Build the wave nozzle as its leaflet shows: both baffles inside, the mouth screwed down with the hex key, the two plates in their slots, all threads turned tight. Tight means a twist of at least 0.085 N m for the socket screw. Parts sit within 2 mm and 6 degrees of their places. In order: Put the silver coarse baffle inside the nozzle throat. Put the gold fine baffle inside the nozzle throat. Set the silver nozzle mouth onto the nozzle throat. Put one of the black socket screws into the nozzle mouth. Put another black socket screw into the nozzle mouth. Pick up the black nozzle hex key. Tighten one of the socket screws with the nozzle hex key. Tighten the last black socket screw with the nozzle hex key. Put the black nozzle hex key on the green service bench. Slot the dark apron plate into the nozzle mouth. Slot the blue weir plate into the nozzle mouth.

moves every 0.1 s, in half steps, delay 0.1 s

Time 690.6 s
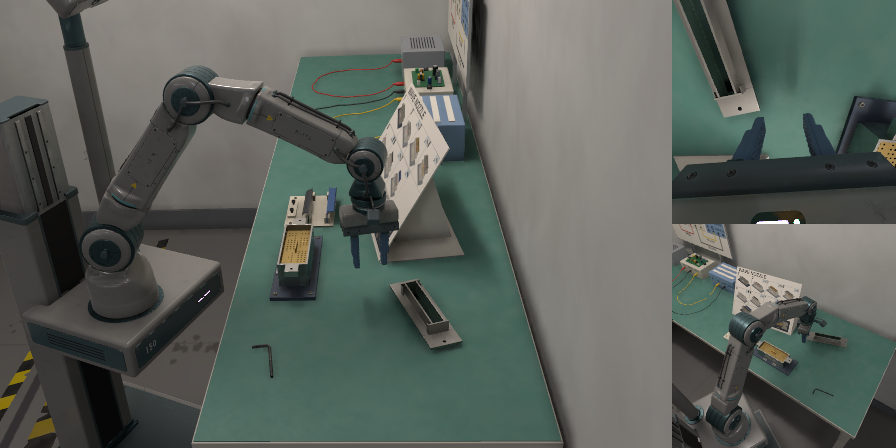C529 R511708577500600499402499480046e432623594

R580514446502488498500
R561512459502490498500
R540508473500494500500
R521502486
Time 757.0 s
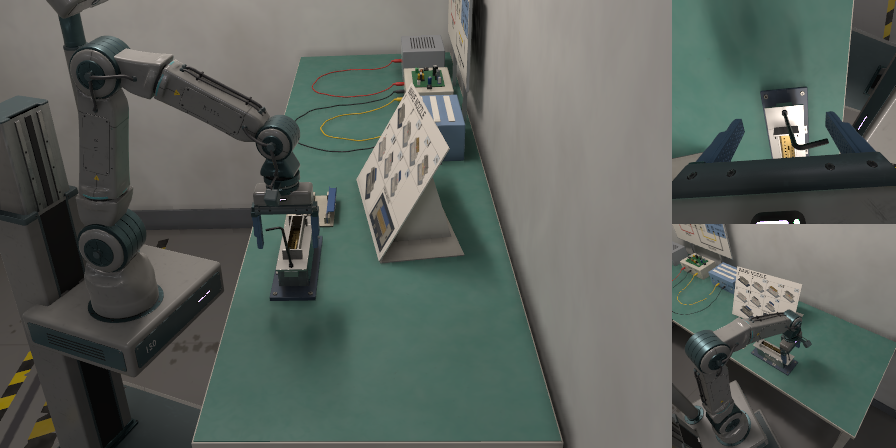C529 R466693577500600500402500482100e386602594

R511500506500382500500
R509500508500382500500
R506500509500382500500
R504500513500382500500
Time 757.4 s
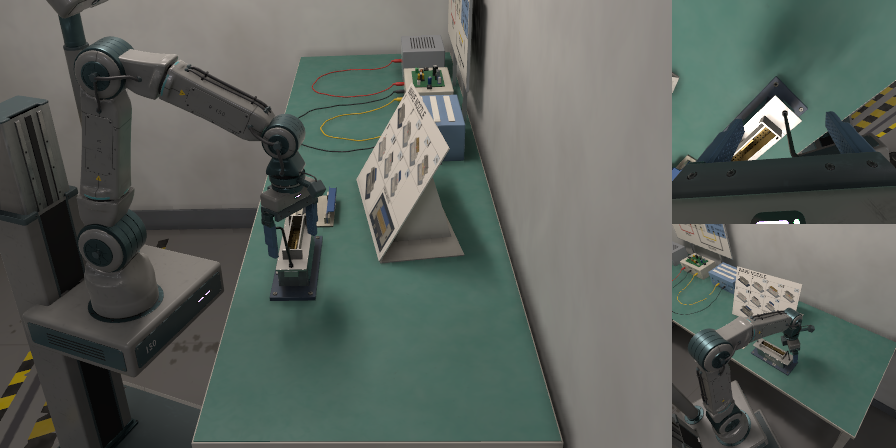C529 R468693579500600500452500412100e388602594

R502500513500382500500
R498500512498382500500
R496500511498382500500
R494500511500382500500
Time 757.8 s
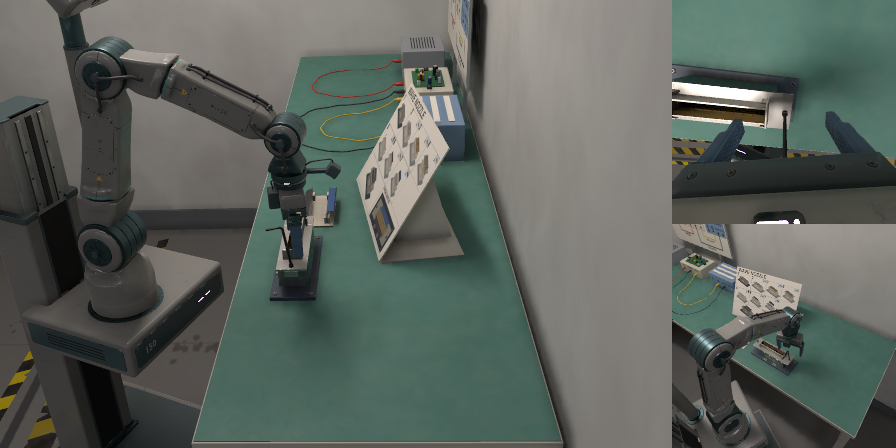C529 R468693581500600500538500407100e387602594

R492500509500382500500
R489500506500382500500
R489500504500382500500
R487500502500382500500
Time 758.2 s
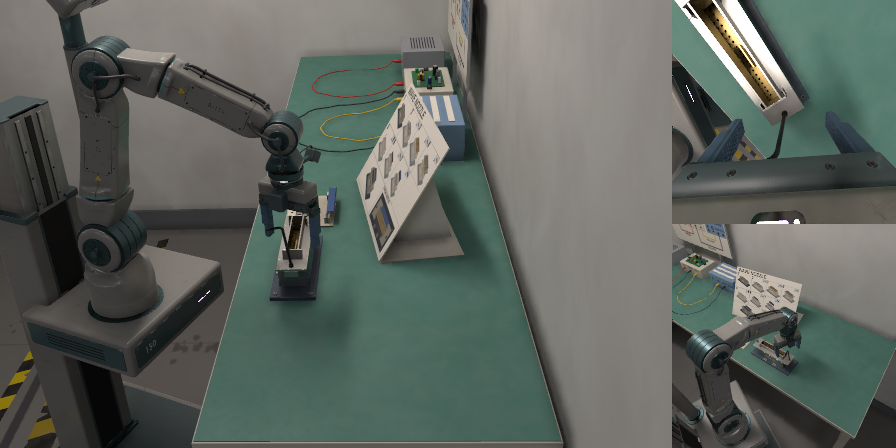C529 R466693583500600500596500471100e385602595

R488498500498382500500
R488498498498382500500
R489500494500382500500
R490500490500382500500
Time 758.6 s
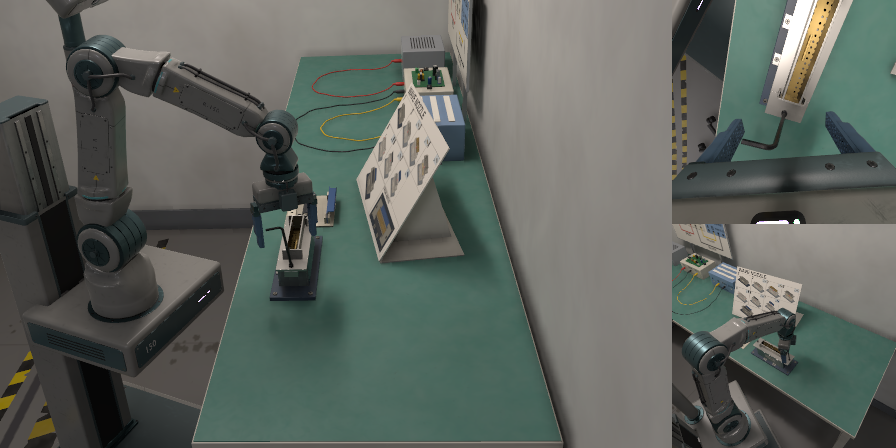C529 R464693583500600499583501556100e383602595

R494500491500408500460
R497500495500454500460
R500500500500486500460
R500500500500498500460
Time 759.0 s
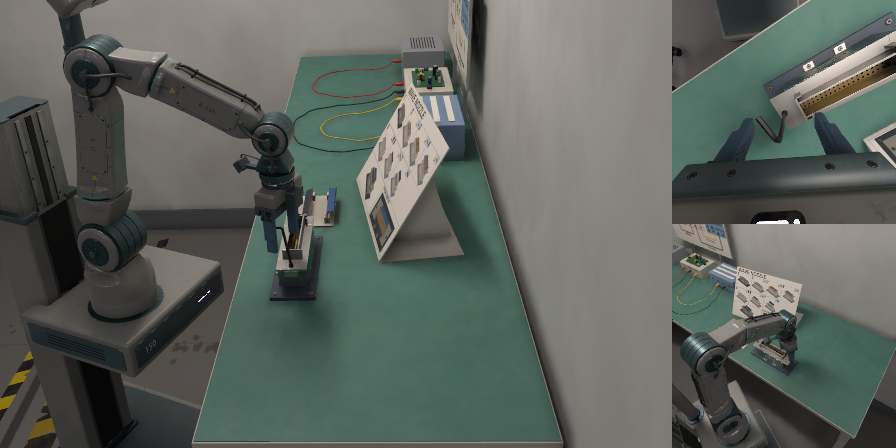C529 R463693581500600500542500591060e382601595

R500500500500500500460
R500500500500500500470
hold
hold
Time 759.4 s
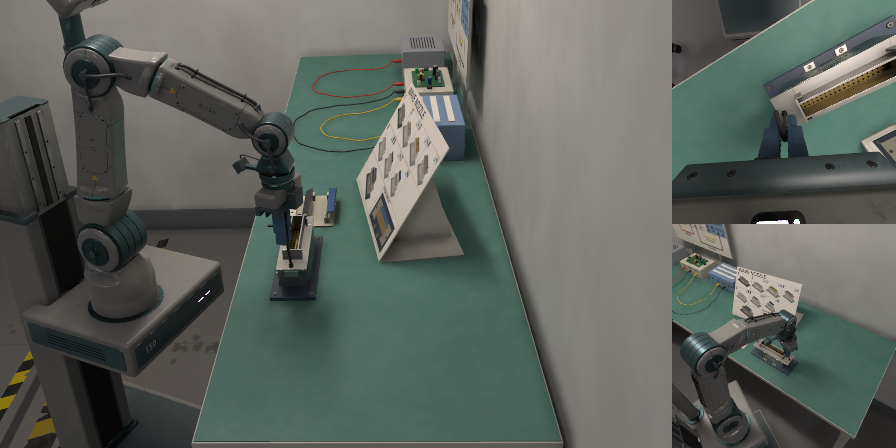C529 R463693581500600500542501591005e382601595

hold
R501500504500536500500
R505500507500570500500
R507500507502582500500
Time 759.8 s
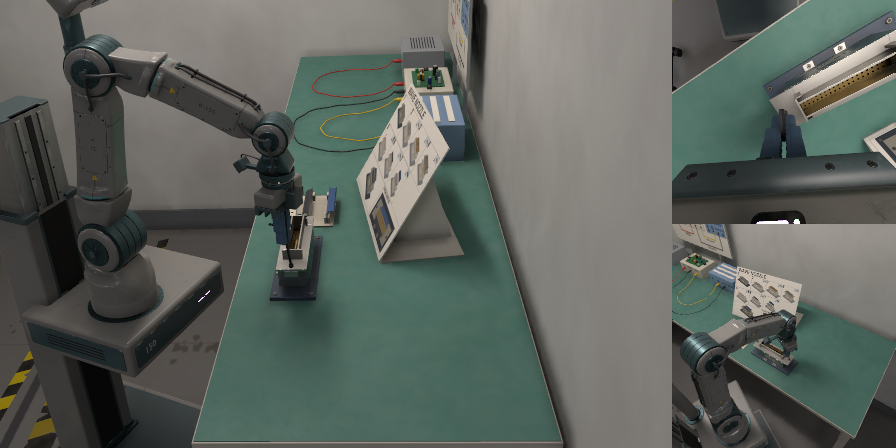C529 R463693582500600499558501582005e383601595

R507500505502582500500
R507500503500572498500
R506500503500562498500
R506500501500556500500
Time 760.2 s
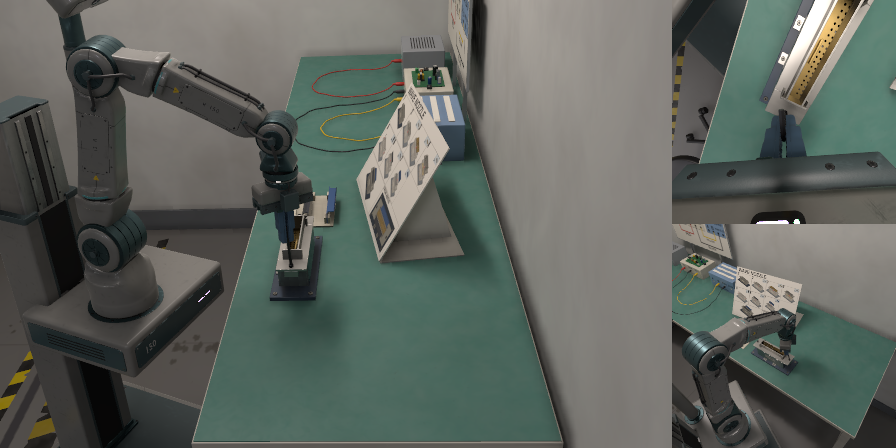C529 R464693583500600499592501538005e384602595

R506500501500554500500
R506500501500554500500
R506500501500554500500
R506500499500554500500
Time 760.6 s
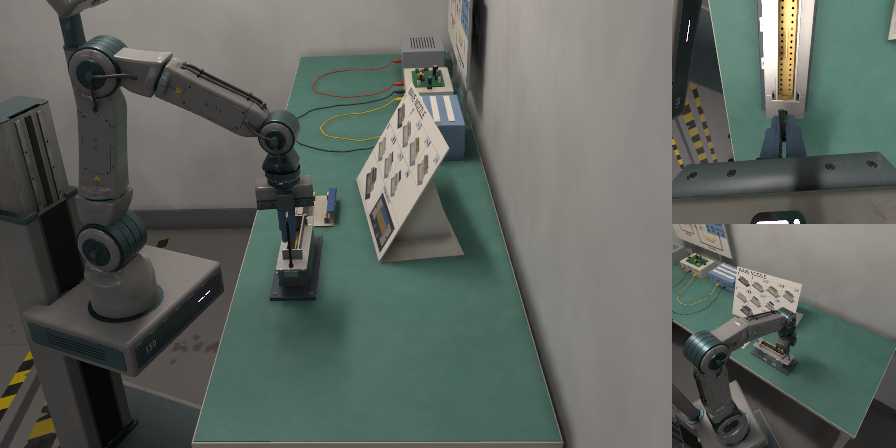C529 R466693583499600499600501498005e385602595

R506500499500552498500
R504500499500540498500
R498500500500480500500
R496500501
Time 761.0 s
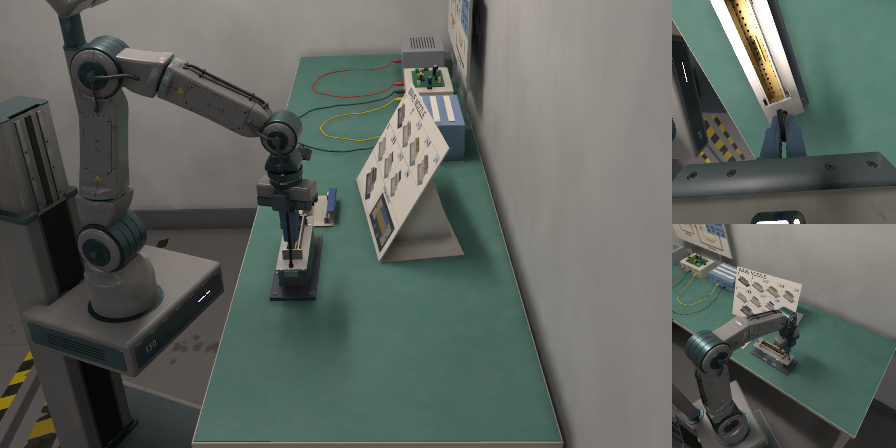C529 R467693583500600499595500469005e386602595

hold
hold
hold
R499476504500496500500
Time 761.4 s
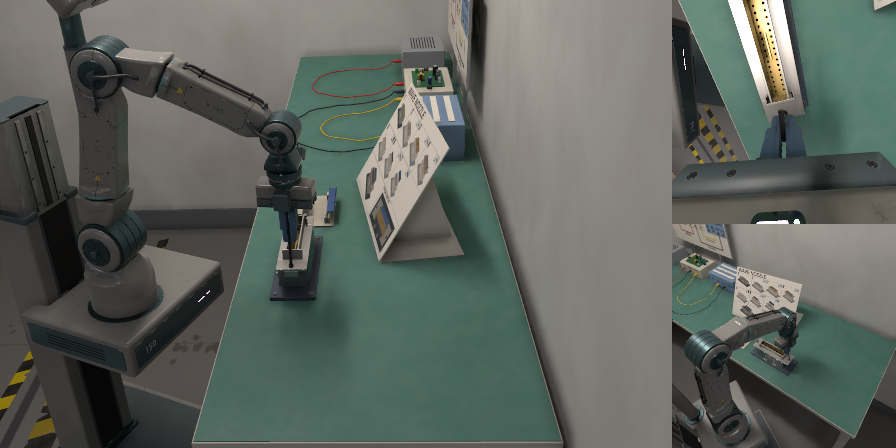C529 R466693583500600499598500482005e385602595

R500454512500490500500
R499458538502466500500
R502480565504440501500
R501492582504426501500
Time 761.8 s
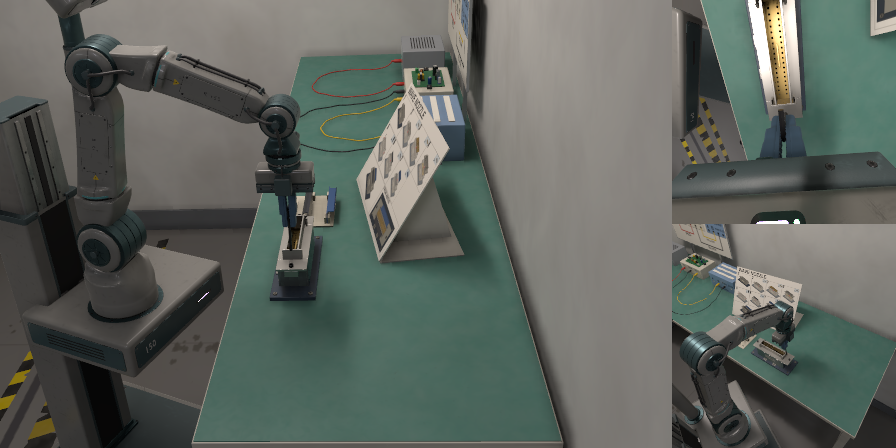C529 R466686591499600501600501507005e382601596

R498496583506424501500
R499500581506424503500
R499502581504424503500
R498500583504424503500
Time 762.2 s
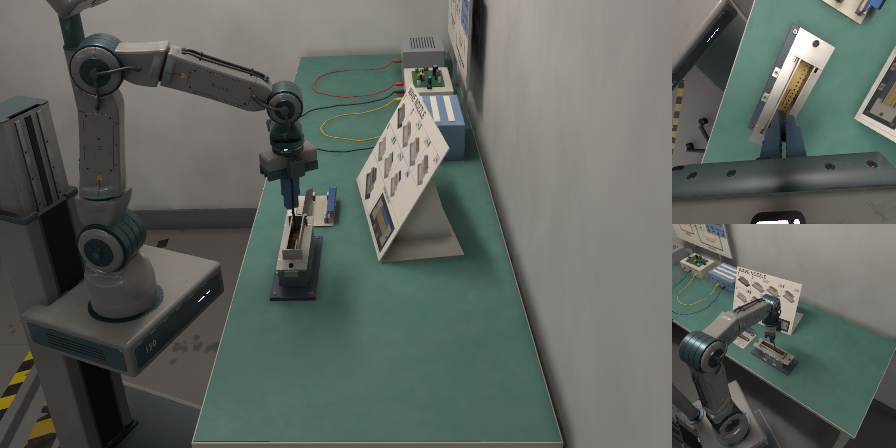C529 R466685609496600503580501561005e384602598

R498500583506424503500
R499500579506424503500
R498502575503428505500
R497512557502446502500
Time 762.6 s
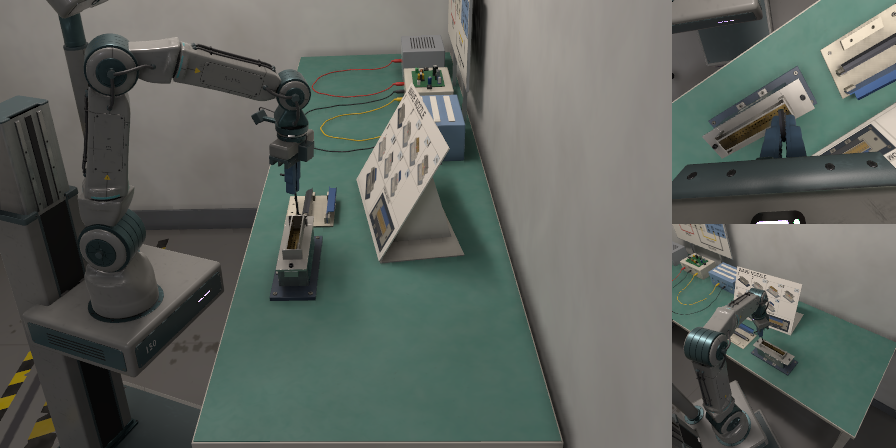C529 R466685626492600502534501594005e390603599

R499522536502466502500
R499518516502484500500
R501514504500494500500
R500508500
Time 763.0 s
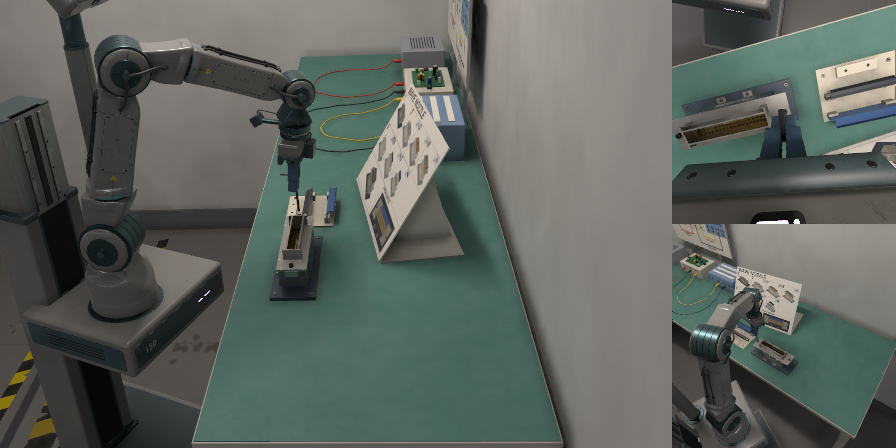C529 R465689631491600501518500598005e393603600

R500504500
hold
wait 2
R500502498
R500506498
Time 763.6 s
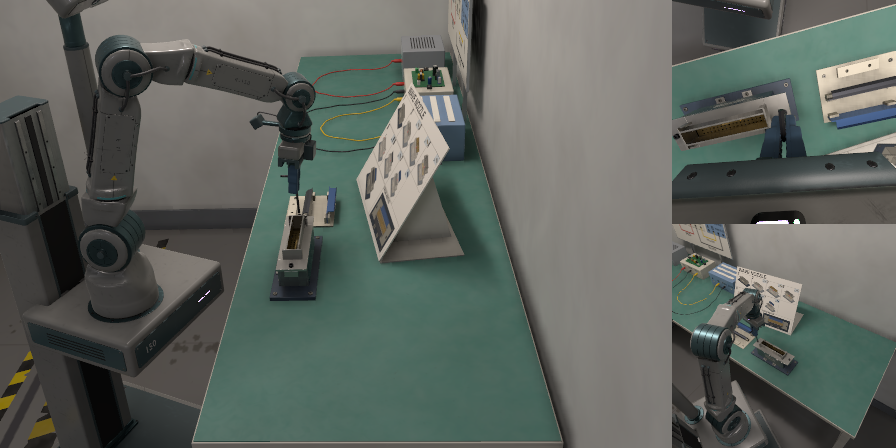C529 R466690631491600501518501598005e394603600

R500508498
R500506500
R500506500
R500506500
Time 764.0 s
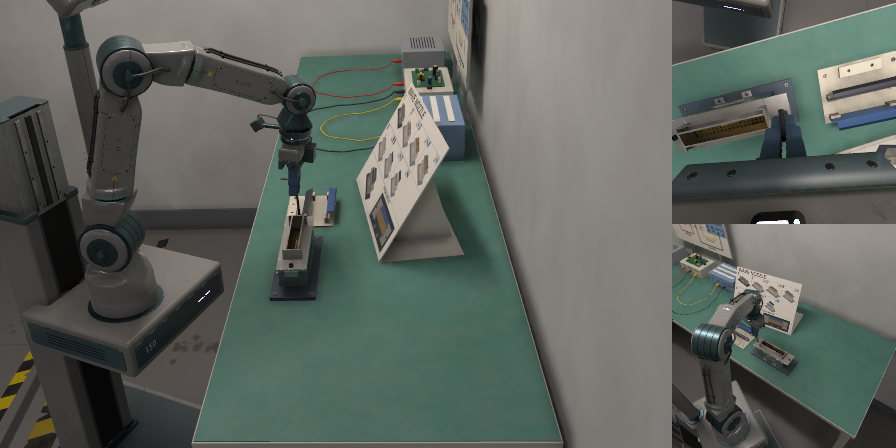C529 R466691631491600501518501598005e394604600

hold
hold
R499502506496548491500
R498502512493594484500
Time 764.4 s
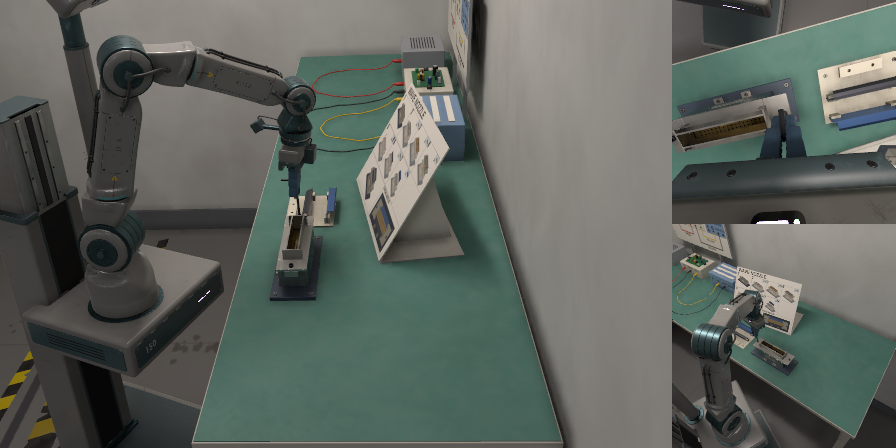C529 R466692632493600501532501595005e393603600

R502502511494612489500
R506500509498612498500
R511500506500612500500
R511500504498614500500
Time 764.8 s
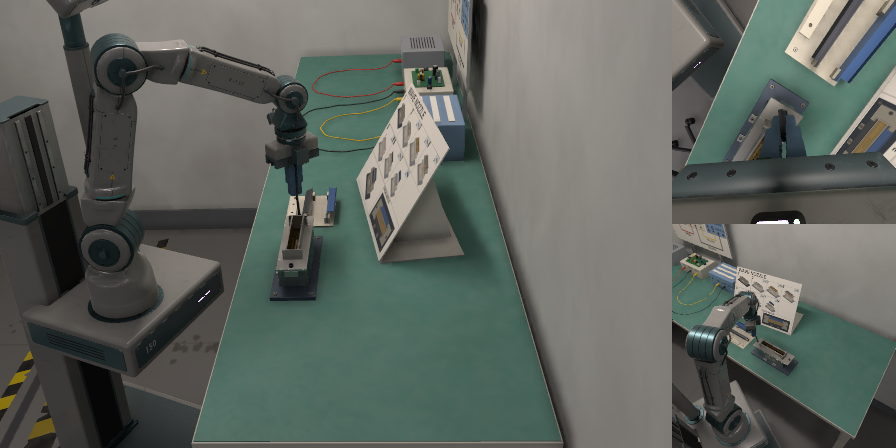C529 R467692634499600500592501540005e391603601

R512500502500614500500
R513500498500612500500
R513500496500612498500
R511500494498612498500
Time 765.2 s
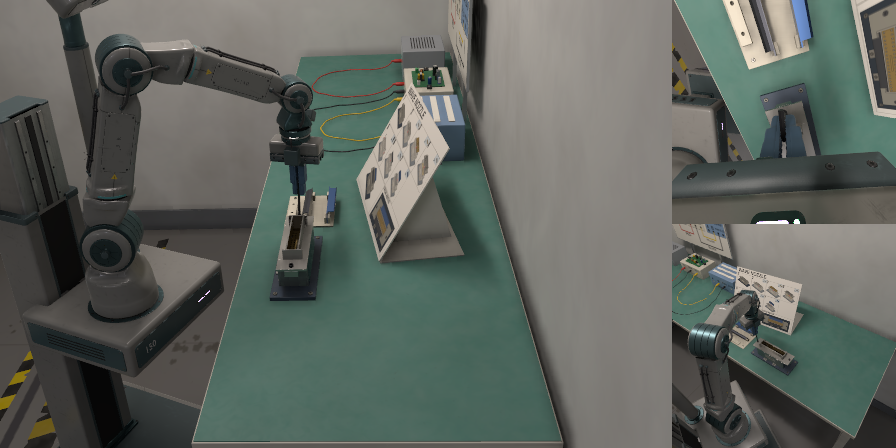C529 R469692634499600500590501457005e393604602

R510500492500614500500
R508500489500614500500
R506500489500612500500
R504500489498612500500
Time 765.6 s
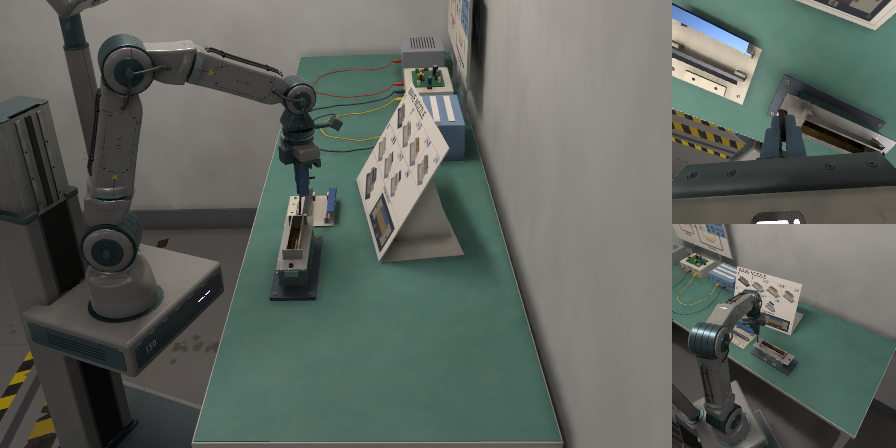C529 R471692632499600500527501404005e394604602

R500500488498612500500
R498500487498614498500
R496500489498614498500
R494500489500612500500
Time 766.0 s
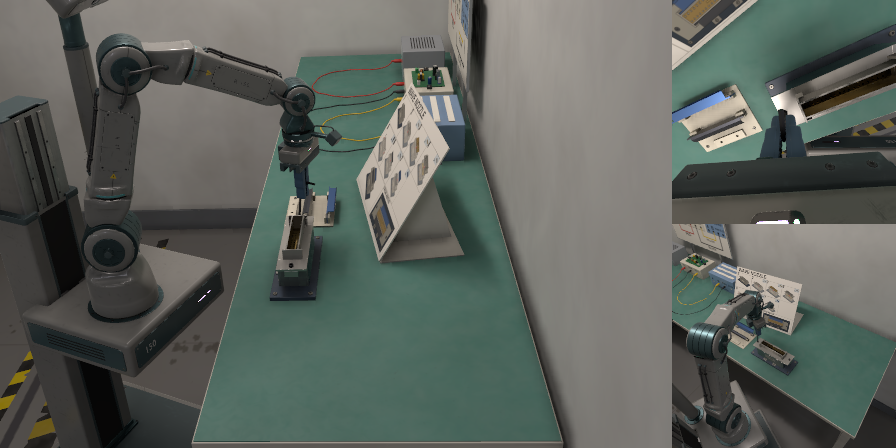C529 R470692629500600500446499416005e392603603

R492500490500612500500
R491500492500614500500
R489500496498614500500
R488500498498612500500
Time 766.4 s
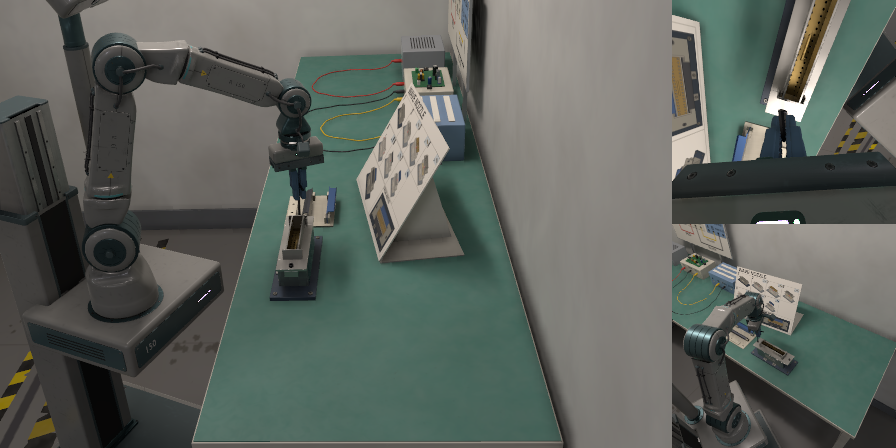C529 R468692628500600500401500486005e390603603

R488500500500612500500
R489500502500614500500
R491500506500614502500
R493500507500606502500
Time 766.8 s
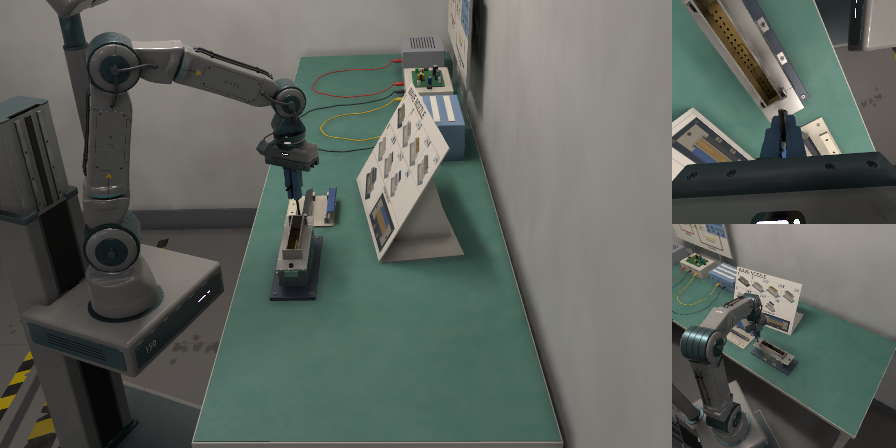C529 R466692628499600500424500565005e388602603

R495500505500566500500
hold
R500500500500504500500
hold
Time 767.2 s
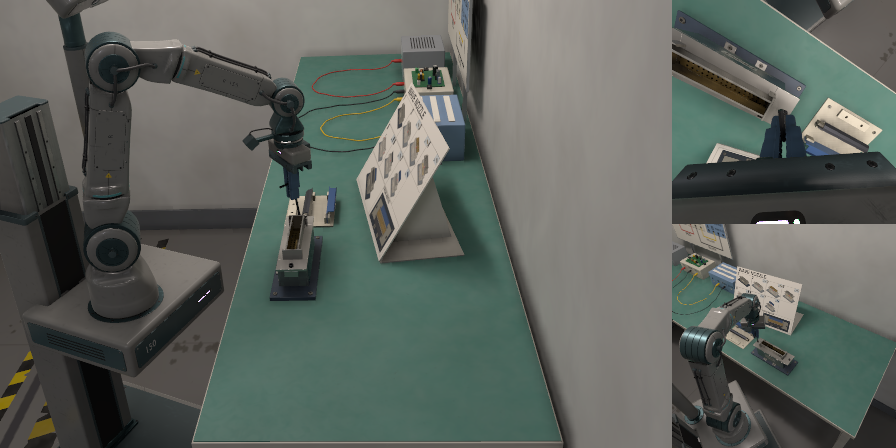C529 R465692629499600500446500584005e387602603

hold
R500500500500500500525
hold
hold
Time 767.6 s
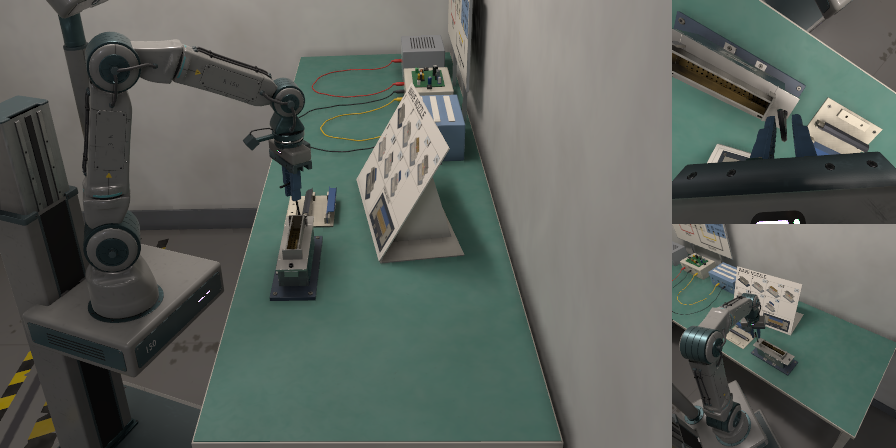C529 R465692629499600500446500584030e388602603

hold
R500500498500492500540
R503498494500450500540
R507498493500406500540
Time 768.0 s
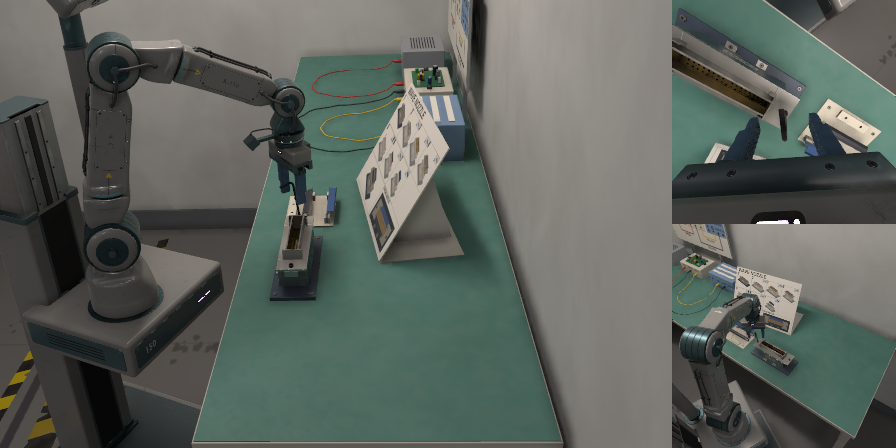C529 R465692629499600500434500575070e388602603

R511498494500386500530
R513500496500382500500
R513500498500382500500
R512500500502382500500
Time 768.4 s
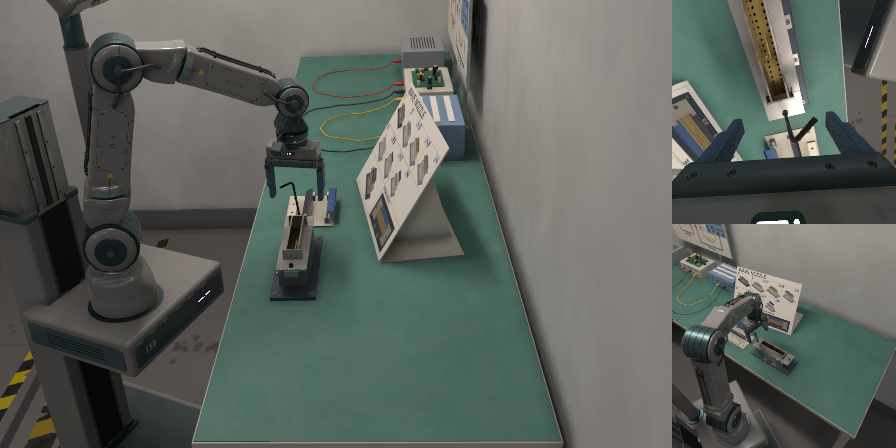C529 R468692628499600499400499498100e390603603

R512500502502382500500
R509500506500382498500
R509500508500382498500
R506500509500382500500
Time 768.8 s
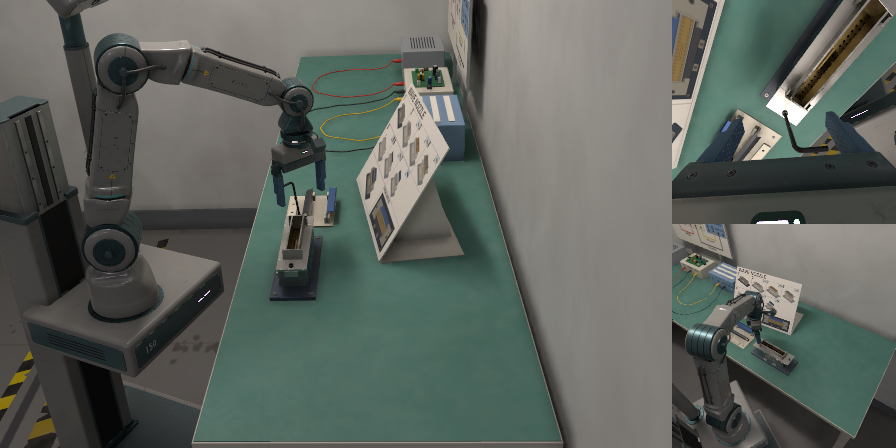C529 R470692629500600500439500421100e392603602

R506500511500382500500
R502500513500382500500
R498500512500382500500
R496500511500382500500
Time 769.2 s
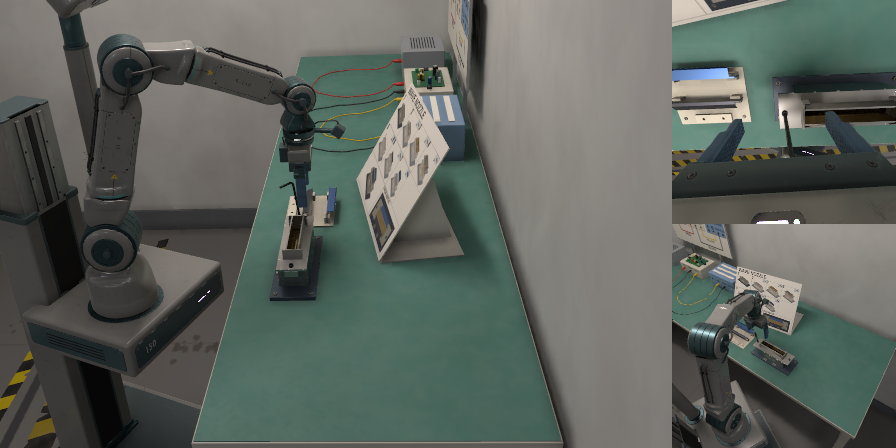C529 R471692632499600500523500403100e394604602

R494498511500382500500
R492500509500382500500
R491500506500382500500
R489500504500382500500
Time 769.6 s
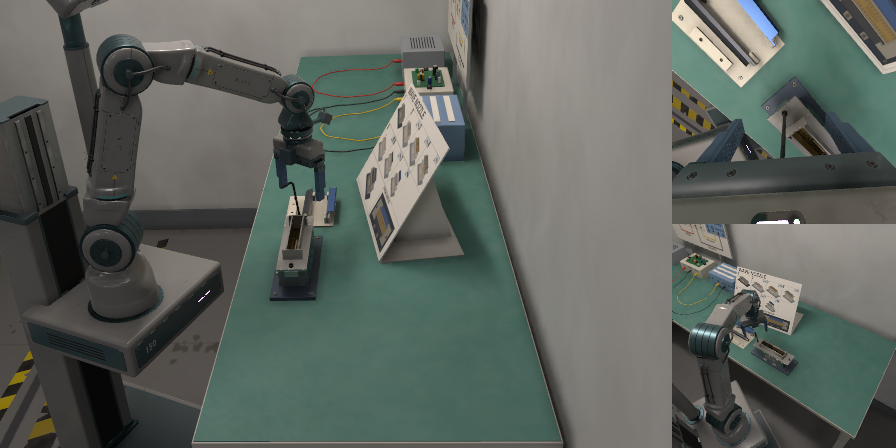C529 R469692634499600499590500457100e393604602

R487500502502382500500
R486500499502382500500
R488500498500382500500
R489498496500382498500
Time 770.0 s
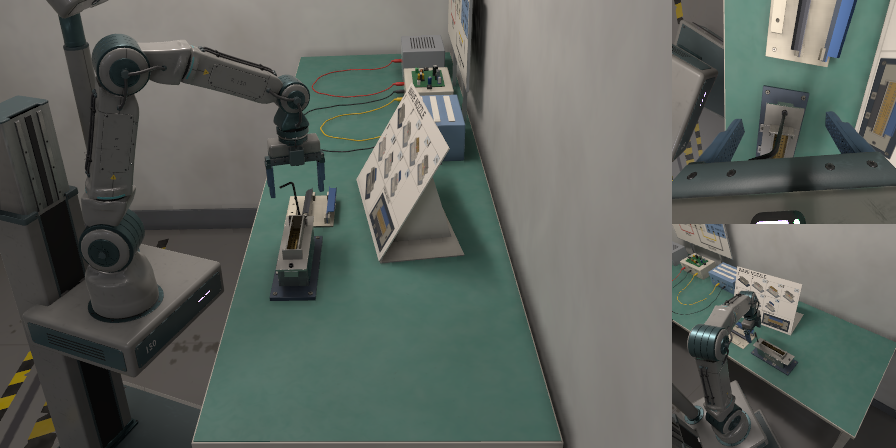C529 R466692634499600500590501543100e391603601

R491498492500382500500
R492500488500384500500
R496502489500382500500
R496500489502390500460
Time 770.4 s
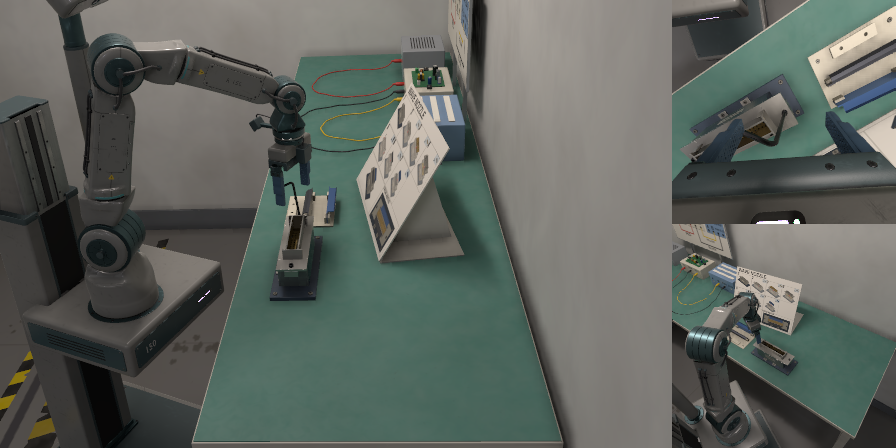C529 R465692632499600499524501597100e389603600

R498498491502430500460
R501500496500480500460
R501500504500542500460
R502500511500594500460
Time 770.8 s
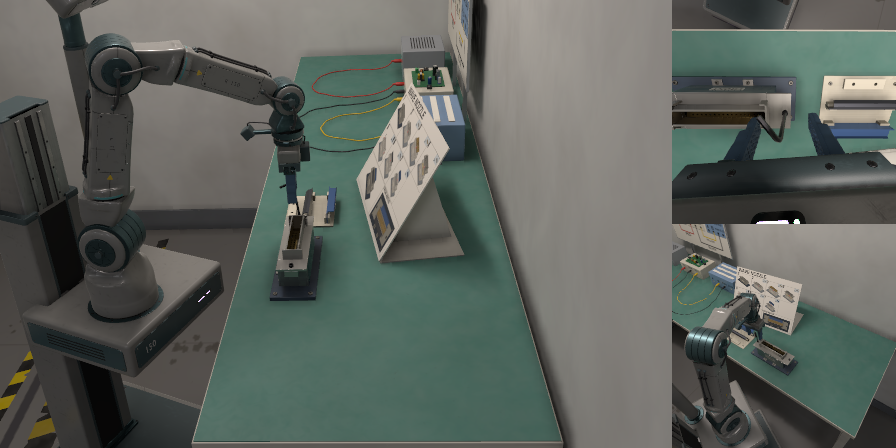C529 R465692631499600500507500600029e389603600

R504500513498616500471
R506500511498618500500
R508502510500618500500
R511502506500620500500
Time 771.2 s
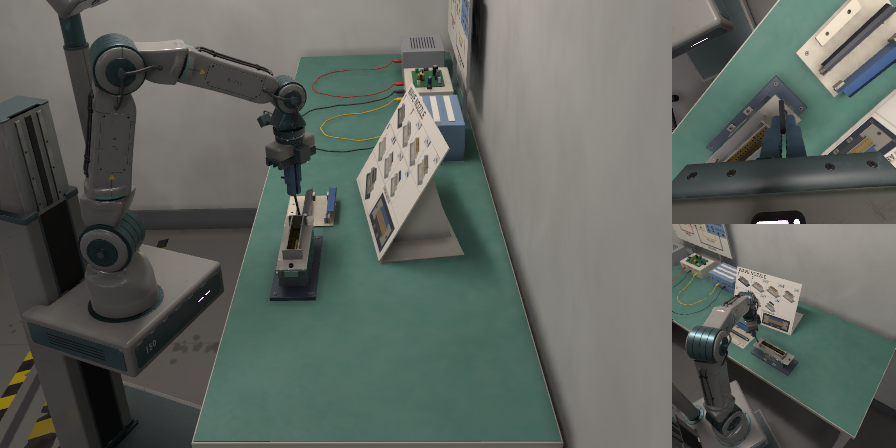C529 R466692633499600499581501559005e391603601

R511502504500620500500
R512502502500618500500
R513502498500618500500
R513502496500618500500
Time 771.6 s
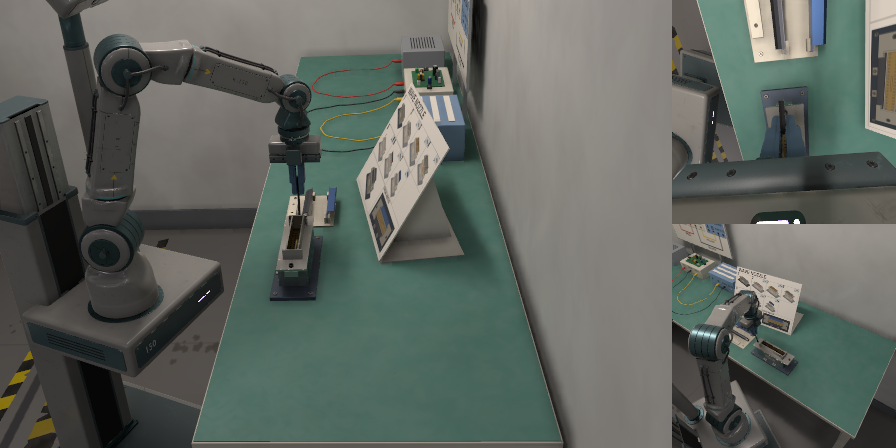C529 R469692634499600499596501474005e393603601

R511502494500618498500
R510502492500618498500
R508502489500620500500
R506502489500620500500
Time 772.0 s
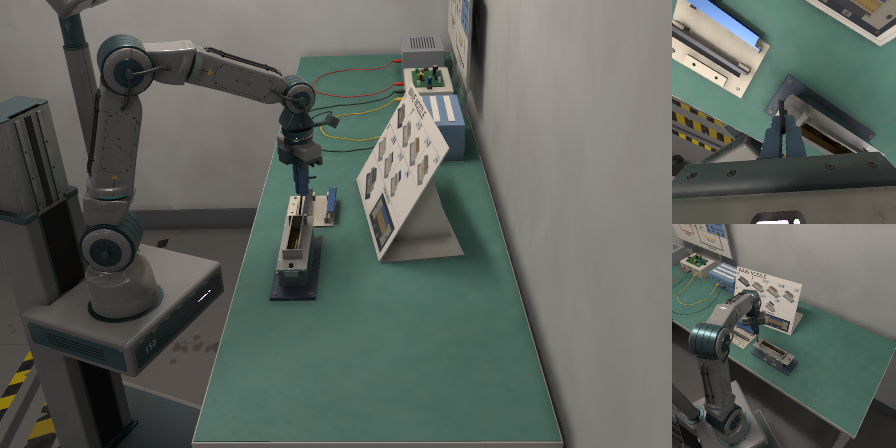C529 R470692632499600500540500408005e394604602

R502502488498618500500
R500502488498618498500
R496502487500618500500
R494502489500618500500
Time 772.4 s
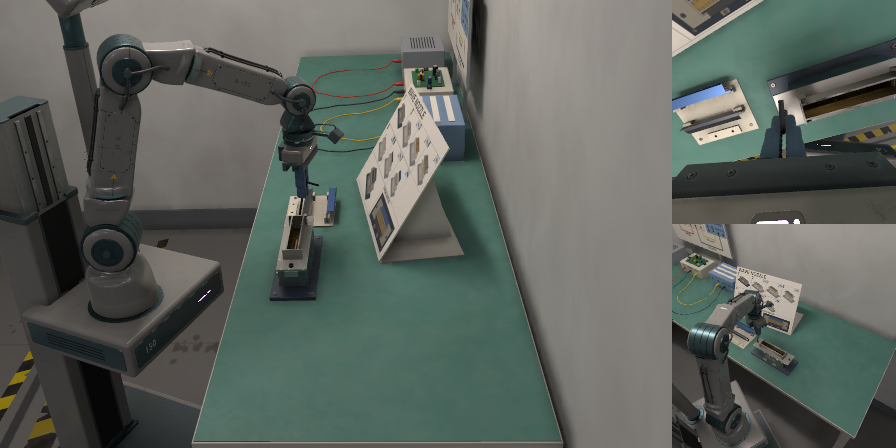C529 R470692629499600500454500411005e393603602

R492502490498620500500
R491502492498620500500
R489502494500618500500
R488502498500618500500
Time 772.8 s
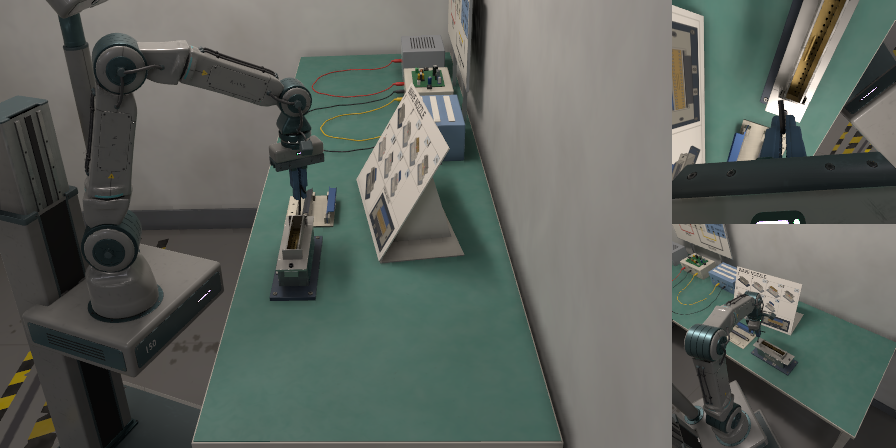C529 R468692628499600500402499480005e390603602

R488502500500618500500
R489502504500618502500
R491502506500620502500
R491502506500612500500
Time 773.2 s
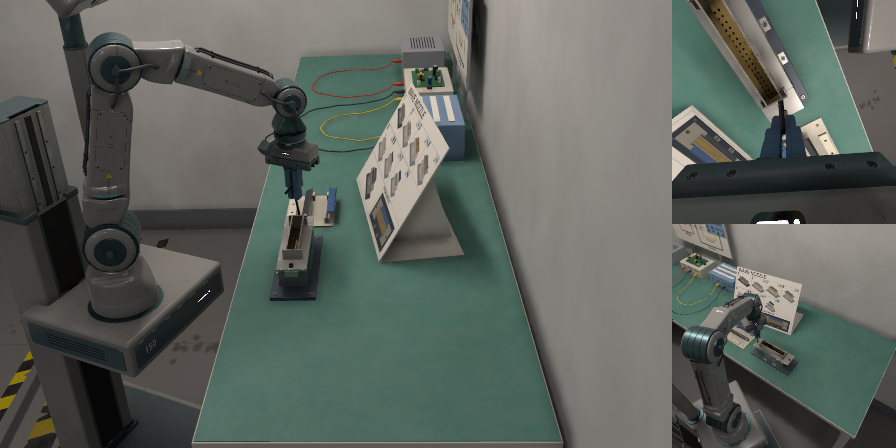C529 R466692629499600499423500564005e388602603

R495502505500568500500
R498502502500524500500
R500502500
hold
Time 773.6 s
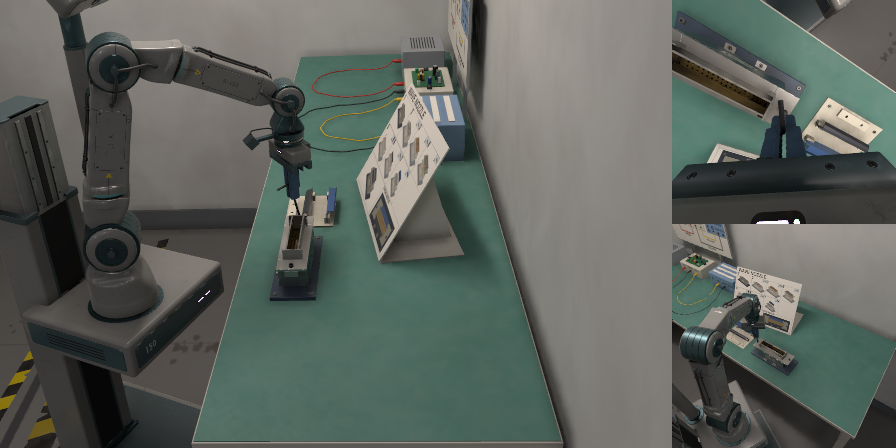C529 R465692629500600500446500584005e387602603

R500502500500500500526
hold
hold
hold
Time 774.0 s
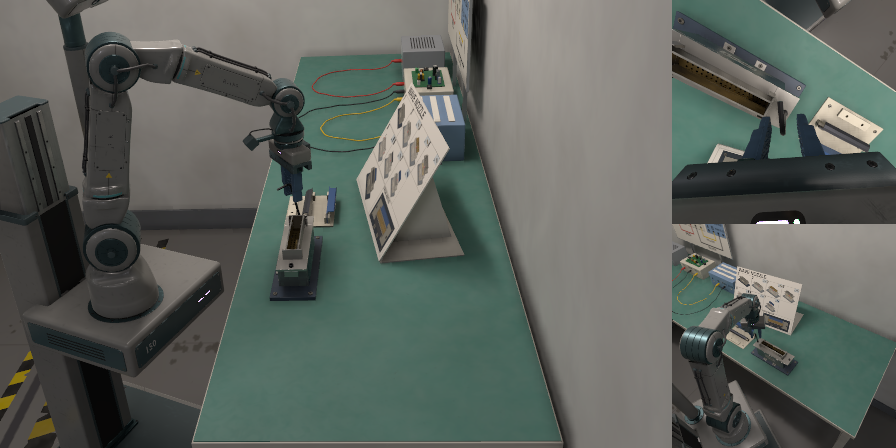C529 R465693629500600500447500584031e388602603

R500498498500490500540
R505498495500450500540
R507500493500406500540
R509500494500386500500
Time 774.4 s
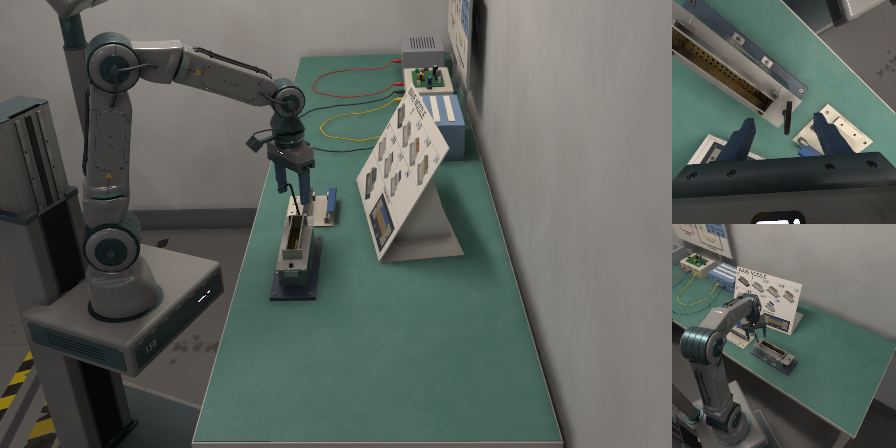C529 R466692628499600500420500560075e388602603

R511500494500382500500
R513500496500382500500
R514500501500382500500
R511500504500382500500
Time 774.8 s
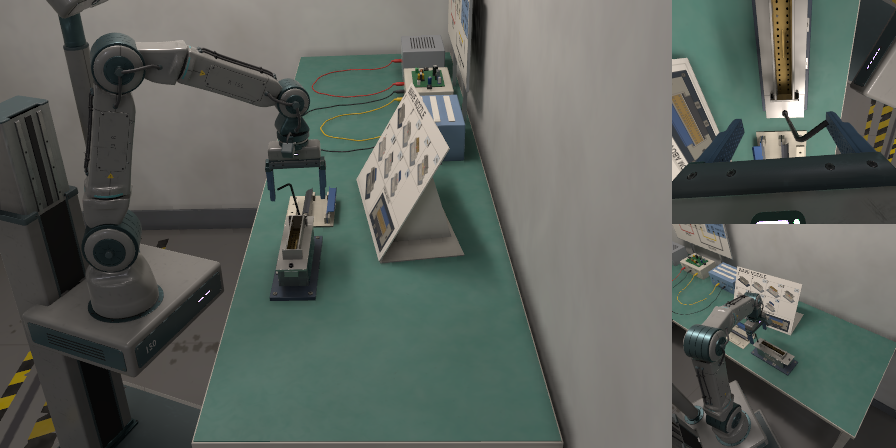C529 R469692628499600499403499476100e391603602

R509500506500382500500
R509500508500382500500
R508500510502382500500
R506500511502382500500
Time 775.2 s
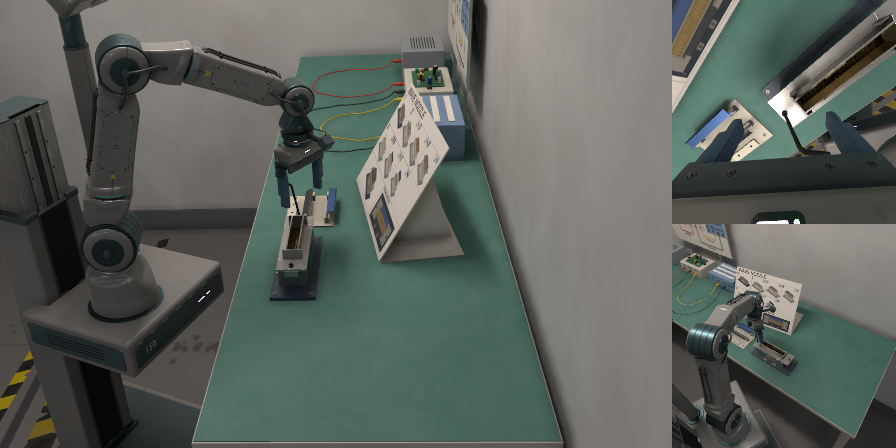C529 R471692630499600500458499409100e393603602

R502500513500382500500e503502507
R498500512500382500500
R495500513500382500500
R494500509500382500500
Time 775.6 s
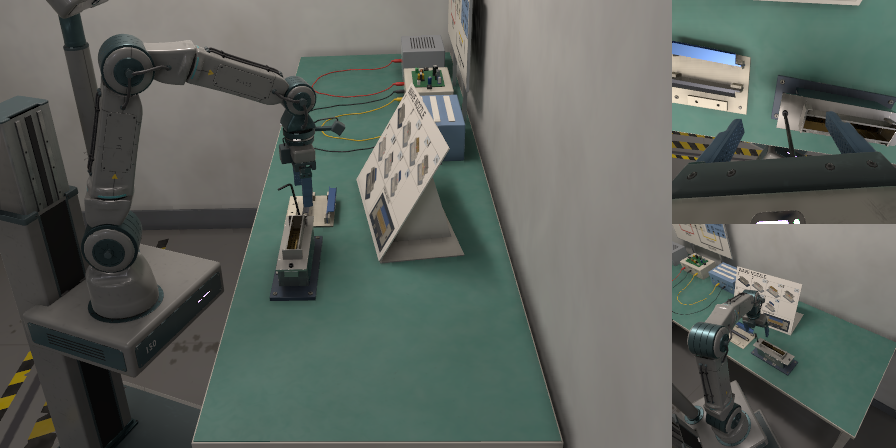C529 R471693632499600500544500410100e394604603

R492500509500382500500
R491498506500382498500
R489498504502382498500
R487500502500382500500
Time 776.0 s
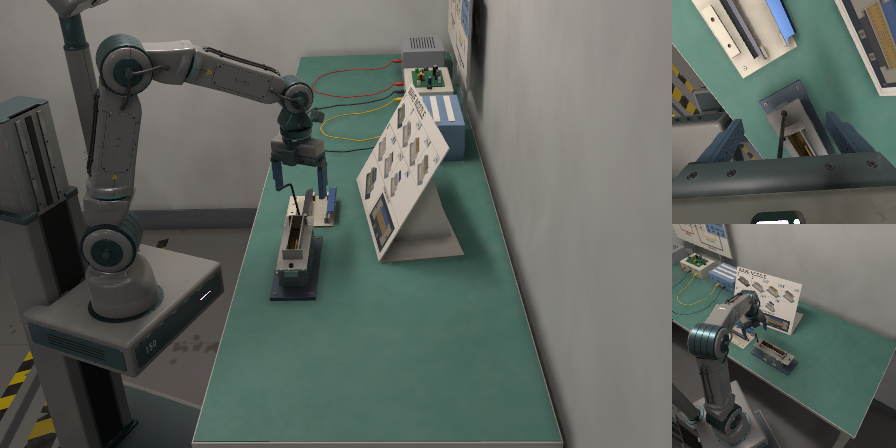C529 R469692634500600500597500478100e392603602

R488502500500382500500
R486500497500382500500
R489498494500384500500
R491500492500382500500
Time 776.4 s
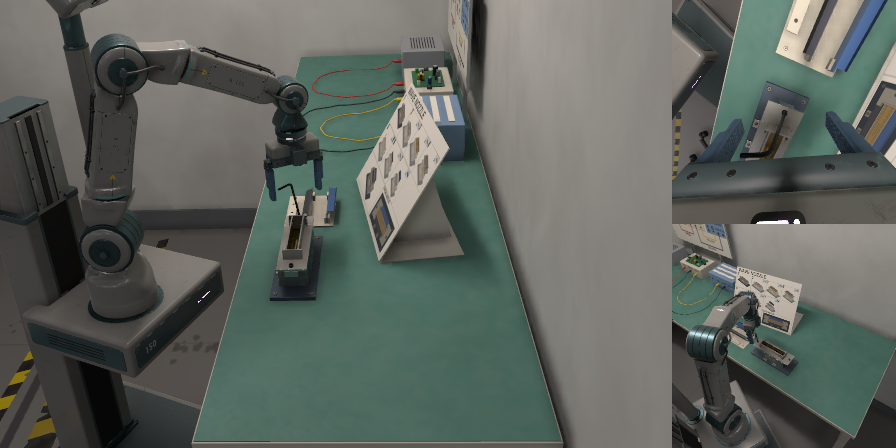C529 R466692633499600500579501561100e390603601

R492500490500382500500
R494500489500382500500
R498500489502390500460
R500500492502430500460
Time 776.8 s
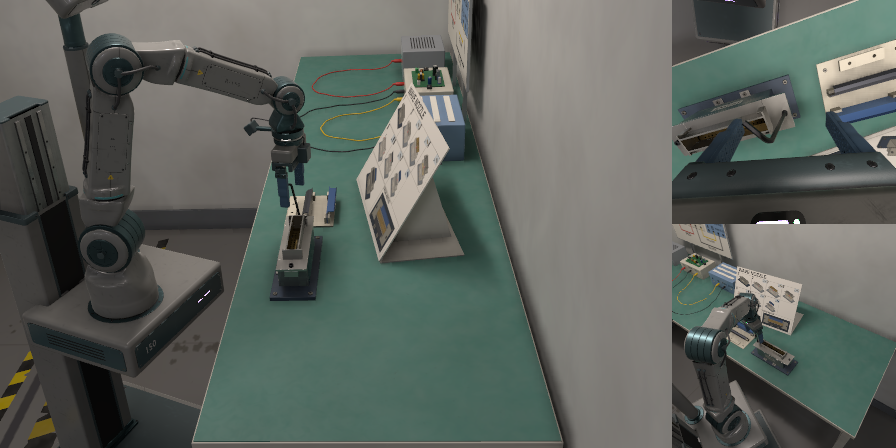C529 R465692631499600500505500600092e389603600

R499500496500472500460
R500500500500494500460
R500500500500500500460
R500500500500500500477
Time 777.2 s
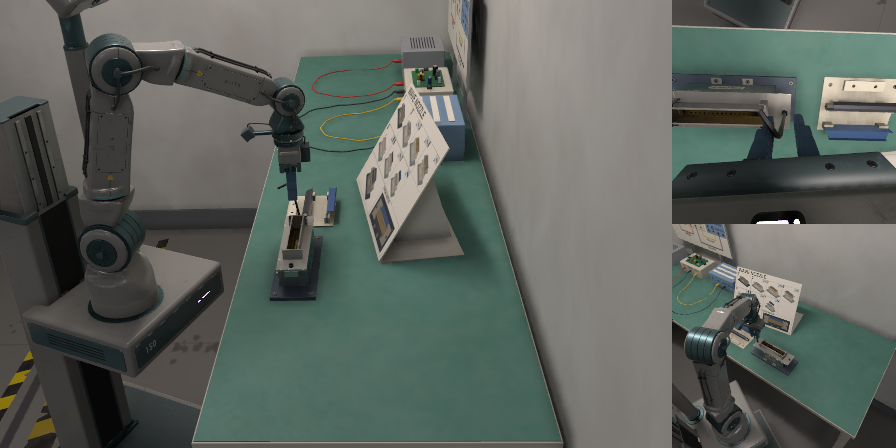C529 R465692631499600500492500600012e389603600

hold
hold
hold
R501500504500550500500
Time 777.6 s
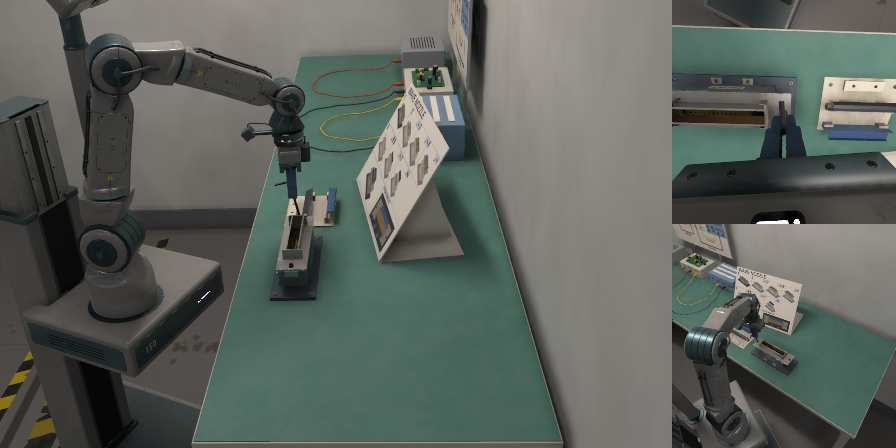C529 R465692631499600500492500600005e389603600

R502500511500600500500
R504500511500618500500
R506500511500618500500
R508500510500618500500
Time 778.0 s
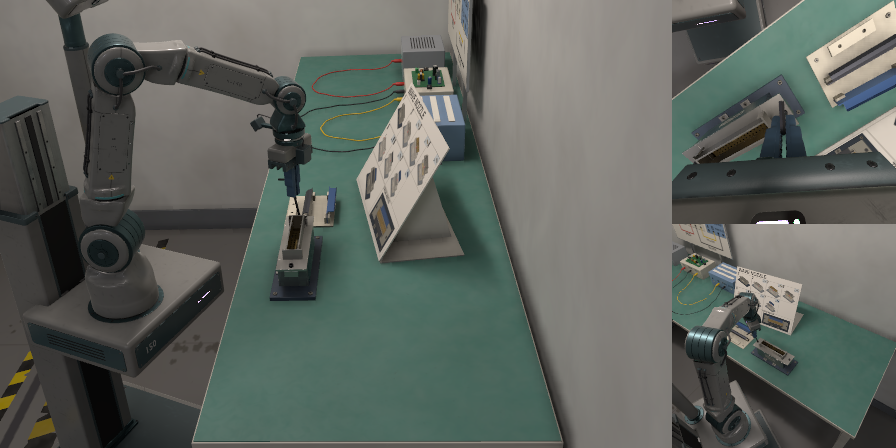C529 R465692633499600500567501575005e390603601

R511500508500618500500
R511500504500618500500
R512500502500618500500
R513500498500618500500
